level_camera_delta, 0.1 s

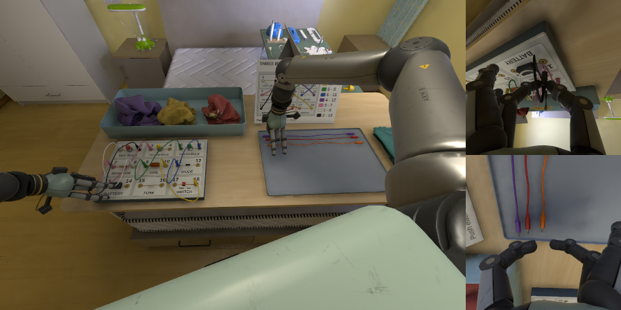R 172 610 541, -2 100 -1, 18 0 -98, 18, tips 0 -19 129, 23 102 129, 0 17 130, -23 102 129. L -505 589 305, 27 83 49, -86 -2 51, 5, tips 0 13 144, 23 -78 145, 0 -10 146, -23 -79 145. Base. Head -19 54. Camera 684, 0 81 58, 100 0 0

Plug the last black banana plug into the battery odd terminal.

R504512500500498499501t500499500m500500500r500499501 L499500500500500500495t500491496i500500500m500515493r500500500 B500500500 E500500
